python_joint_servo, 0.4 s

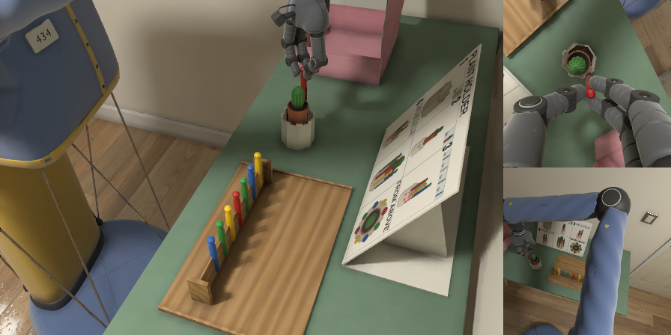R joints 119 4 -109 106 -67 24 58, 629 164 182, -2 -1 -100, -69 72 0, 1, tips 0 -13 177, 15 12 178, -15 10 178. Torso joints 613. Camera 790 -773 806, -22 68 -70, 97 26 -5
arm.servo_j([2.072, 0.071, -1.902, 1.843, -1.166, 0.420, 1.004])
arm.gripper.move(0.001)
arm.move_thumb(0.000, -0.013, 0.177)
arm.move_index(0.015, 0.012, 0.178)
arm.move_middle(-0.015, 0.010, 0.178)
torso.move(0.613)

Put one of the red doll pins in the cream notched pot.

arm.servo_j([2.062, 0.051, -1.916, 1.817, -1.183, 0.448, 0.986])
arm.gripper.move(0.000)
arm.move_thumb(0.000, -0.012, 0.176)
arm.move_index(0.015, 0.011, 0.178)
arm.move_middle(-0.015, 0.009, 0.178)
